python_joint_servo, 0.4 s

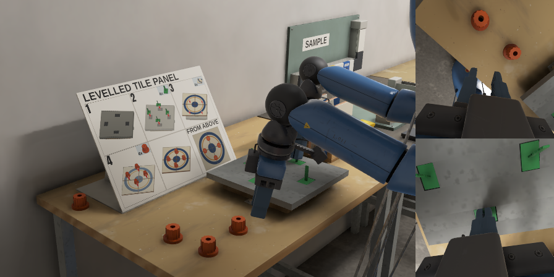R joints 10 -19 124 14 -103 -77, 330 -207 71, 9 22 -97, 94 -34 0, 2. L joints -10 -25 135 0 -98 26, 315 175 102, 20 -4 -98, 28 -96 9, 28. Torso joints 778. Base. Camera 55 1053 579, 37 -86 -34, -92 -39 0
right.servo_j([0.176, -0.325, 2.172, 0.244, -1.794, -1.340])
right.gripper.move(0.002)
left.servo_j([-0.170, -0.434, 2.352, 0.003, -1.709, 0.460])
left.gripper.move(0.028)
torso.move(0.778)
base.move(0.000, 0.000, 0.000)

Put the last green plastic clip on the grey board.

right.servo_j([0.170, -0.320, 2.166, 0.238, -1.798, -1.334])
right.gripper.move(0.017)
